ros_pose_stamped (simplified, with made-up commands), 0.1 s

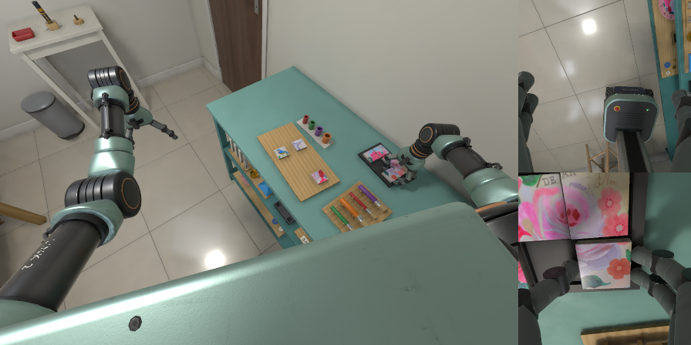R 365 -632 29, 0 0 -100, -97 -23 0, 49, tips 0 -33 146, 12 33 147, -12 33 147. L 656 236 161, 0 0 -100, 0 -100 0, 126, tips 0 75 145, 12 -74 147, -12 -74 147. Base. Camera 118 -18 727, 48 -12 -87, -25 -97 0
right_pose: {position: {x: 0.3649, y: -0.6322, z: 0.0290}, orientation: {x: -0.786, y: 0.618, z: 0.000, w: 0.001}}
right_gripper: {position: 0.0488}
right_thumb: {thumb_x: 0.0000, thumb_y: -0.0332, thumb_z: 0.1458}
right_index: {index_x: 0.0115, index_y: 0.0327, index_z: 0.1467}
right_middle: {middle_x: -0.0115, middle_y: 0.0327, middle_z: 0.1467}
left_pose: {position: {x: 0.6559, y: 0.2363, z: 0.1608}, orientation: {x: -1.000, y: 0.000, z: 0.001, w: 0.001}}
left_gripper: {position: 0.1261}
left_thumb: {thumb_x: 0.0000, thumb_y: 0.0751, thumb_z: 0.1454}
left_index: {index_x: 0.0115, index_y: -0.0741, index_z: 0.1465}
left_middle: {middle_x: -0.0115, middle_y: -0.0741, middle_z: 0.1465}
base: {forward: 0.0000, left: 0.0000, turn_left: 0.000}

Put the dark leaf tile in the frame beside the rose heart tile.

right_pose: {position: {x: 0.3641, y: -0.6327, z: 0.0334}, orientation: {x: -0.786, y: 0.618, z: 0.000, w: 0.001}}
right_gripper: {position: 0.0564}
right_thumb: {thumb_x: 0.0000, thumb_y: -0.0372, thumb_z: 0.1458}
right_index: {index_x: 0.0115, index_y: 0.0377, index_z: 0.1467}
right_middle: {middle_x: -0.0115, middle_y: 0.0377, middle_z: 0.1467}
left_pose: {position: {x: 0.6559, y: 0.2360, z: 0.1609}, orientation: {x: -1.000, y: 0.000, z: 0.001, w: 0.001}}
base: {forward: -0.0001, left: 0.0000, turn_left: 0.000}
